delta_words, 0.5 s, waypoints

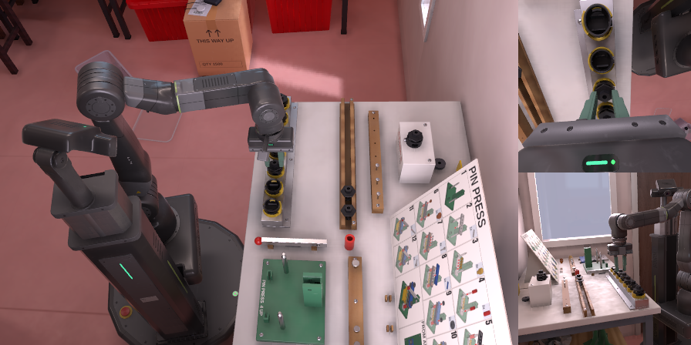R -76 1074 767, 0 100 0, -100 0 9, 26. Base. Camera 1155, -9 82 56, 99 11 0

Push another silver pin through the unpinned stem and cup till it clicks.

R right 38 up 23 near 2 tipaway 6 cw 4 tipright 1 close 4 B500500500
